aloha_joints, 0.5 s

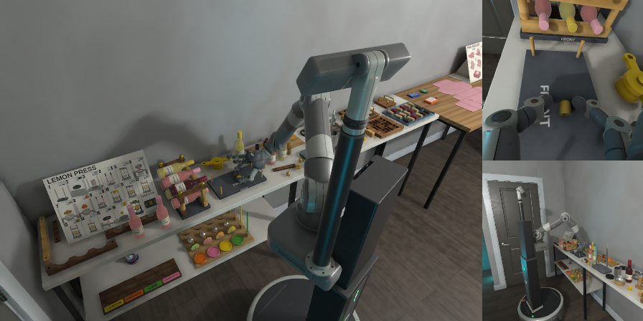R joints 51 57 18 100 33 57 -75, 598 -136 840, 36 68 -63, 92 -38 11, 31, tips 0 -28 175, 30 125 157, 0 26 178, -30 123 159. Torso joints 776. Base. Camera -285 716 1906, 56 -55 -62, -71 -70 -1
[0.889, 0.990, 0.316, 1.737, 0.582, 0.995, -1.312, 0.20, 0.000, -0.028, 0.175, 0.030, 0.125, 0.157, 0.000, 0.026, 0.178, -0.030, 0.123, 0.159, 0.776, 0.000, 0.000, 0.000]

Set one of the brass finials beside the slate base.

[0.710, 0.825, 0.216, 1.835, 0.583, 0.779, -1.125, 0.21, 0.000, -0.029, 0.176, 0.030, 0.125, 0.157, 0.000, 0.026, 0.178, -0.030, 0.125, 0.156, 0.776, 0.000, 0.000, 0.000]
